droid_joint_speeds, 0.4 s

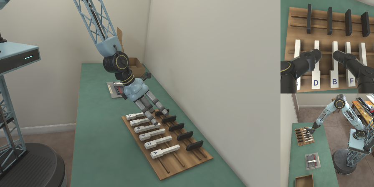R joints -3 44 1 109 -53 -13 111, 835 94 113, 55 22 -81, 56 -81 16, 22, tips 0 -23 176, 30 124 157, 0 21 178, -30 125 157. Torso joints 579. Base. Camera 879 -593 555, -12 87 -47, 98 18 10

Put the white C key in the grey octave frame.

[0.57, 0.21, 0.31, -0.30, -0.60, -0.03, 0.14, 0.86, 0.000, 0.000, 0.000, 0.000, 0.000, 0.000, 0.000, 0.000, 0.000, 0.000, 0.000, 0.000, 0.002, 0.000, 0.000, 0.000]
